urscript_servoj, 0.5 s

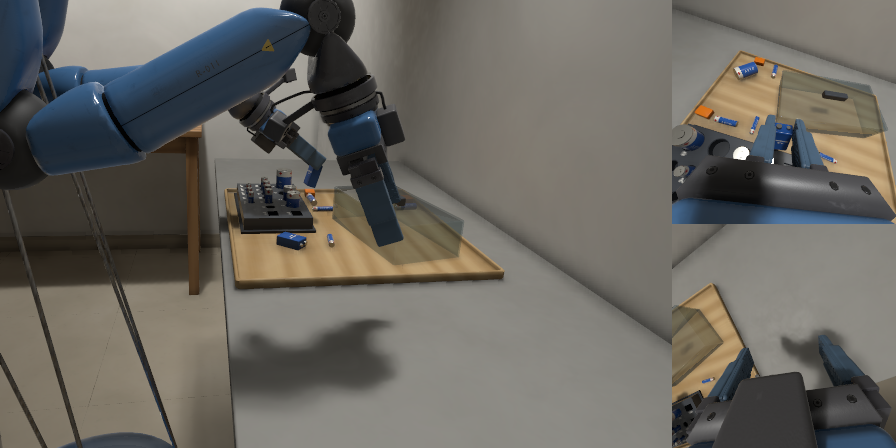R joints 1 -5 125 0 -96 18, 472 -221 938, 42 -1 -91, -29 -95 -12, 94. L joints -11 -22 122 -18 -51 -155, 465 195 908, 78 9 -62, 14 -99 3, 25. Torso joints 713. Base. Camera 272 -781 1121, 23 92 -32, 97 -22 7
servoj([0.0113, -0.0835, 2.1847, -0.0047, -1.6734, 0.3057]) # right
rq_move(0) # right
servoj([-0.1897, -0.3920, 2.1348, -0.3136, -0.8832, -2.7044]) # left
rq_move(186) # left
set_torso([0.713])
set_base([0.000, 0.000, 0.0000])

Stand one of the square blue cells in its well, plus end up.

servoj([-0.4262, -0.5501, 1.9546, -1.0770, -0.4645, -1.9520]) # left
rq_move(255) # left
set_base([0.000, 0.000, -0.0002])
